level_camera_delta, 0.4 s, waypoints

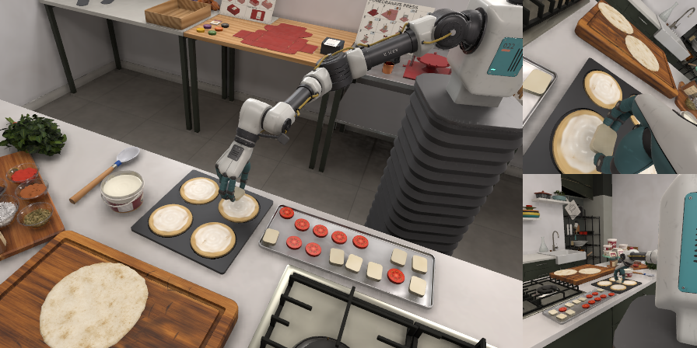R -29 695 749, 0 100 0, -55 0 -84, 40, tips 15 19 124, 24 74 125, 6 74 125, -10 41 61, -21 40 55. Base. Camera 758, 4 64 77, 100 -6 0

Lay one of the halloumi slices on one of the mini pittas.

R486534504500501500485t500503500i499498499m500499499r500500500l501500500 B500500500
